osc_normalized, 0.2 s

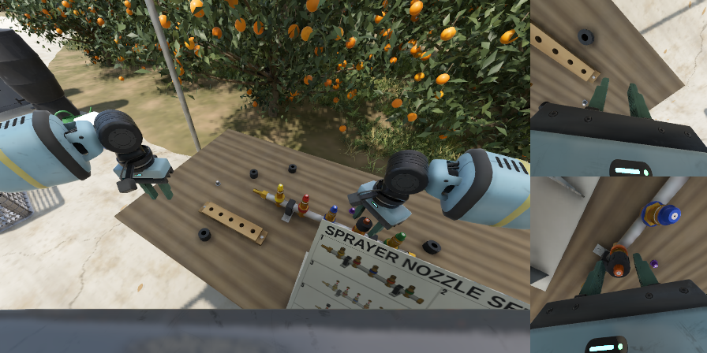R 406 -288 111, -1 0 -100, 92 38 0, 50. L 466 300 169, 0 0 -100, 1 100 0, 34. Base. Camera 149 0 574, 69 0 -72, 0 -100 0

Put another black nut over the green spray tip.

[0.000, 0.000, 0.123, 0.000, 0.000, 0.223, 0.10, 0.000, 0.000, 0.000, 0.000, 0.000, 0.000, 0.38, 0.000, 0.000, 0.000]
